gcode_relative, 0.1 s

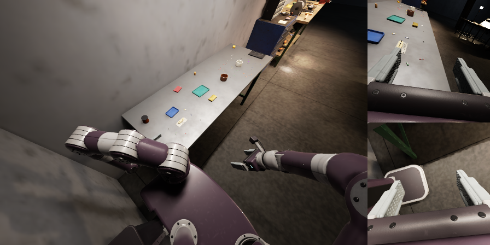R 339 14 180, 4 43 -90, 99 -10 0, 94. L 133 384 114, 100 1 -7, 2 -99 12, 94. Camera -11 56 784, 39 42 -82, 74 -68 0

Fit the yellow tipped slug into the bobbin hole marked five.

T1 G91 G1 X-0.2 Y-0.2 Z-2.1
T2 G91 G1 X-0.1 Y-0.2 Z-2.2
